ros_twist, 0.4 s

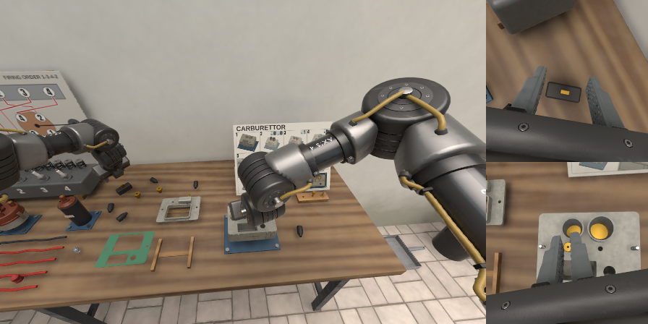R 489 48 998, 54 23 -81, 40 -92 0, 10. L 625 613 944, 28 51 -81, 88 -47 0, 50. Base. Camera 134 11 1475, 77 9 -63, 12 -99 0

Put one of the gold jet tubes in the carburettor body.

right_twist: {linear: {x: 0.003, y: -0.003, z: 0.000}, angular: {x: 0.00, y: 0.00, z: 0.00}}
right_gripper: {position: 0.000}
left_twist: {linear: {x: 0.000, y: 0.000, z: 0.000}, angular: {x: 0.00, y: 0.00, z: 0.00}}
left_gripper: {position: 0.050}
cmd_vel: {linear: {x: 0.000, y: 0.000}, angular: {z: 0.000}}
